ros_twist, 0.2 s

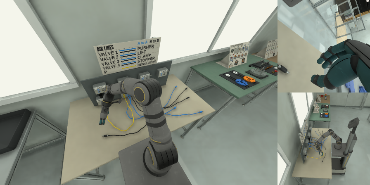R 381 226 178, 7 32 -94, -87 49 10, 24, tips 13 22 104, 20 58 106, 6 58 105. Base. Camera 14 127 759, 64 -28 -72, -40 -92 0

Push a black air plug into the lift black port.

twist: {linear: {x: -0.058, y: 0.065, z: -0.228}, angular: {x: 0.00, y: 0.01, z: 0.37}}
gripper: {position: 0.023}
thumb: {thumb_x: 0.000, thumb_y: 0.000, thumb_z: 0.000}
index: {index_x: 0.000, index_y: 0.000, index_z: 0.000}
middle: {middle_x: 0.000, middle_y: 0.000, middle_z: 0.000}
cmd_vel: {linear: {x: 0.000, y: 0.000}, angular: {z: 0.00}}
